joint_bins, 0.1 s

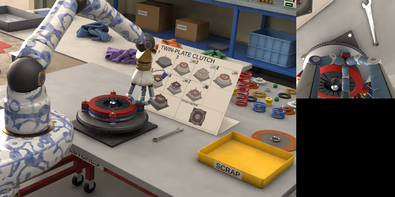R joints -25 52 -41 89 40 55 118, 579 -15 102, -1 1 -100, -84 -55 0, 9, tips 0 -13 132, 9 6 132, -12 7 132. Torso joints 594. Base. Camera -721 -1141 822, 71 60 -37, 66 -75 6

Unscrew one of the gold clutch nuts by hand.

134 125 138 127 118 125 89 0 128 129 128 128 128 128 129 128 127 128 128 128 128
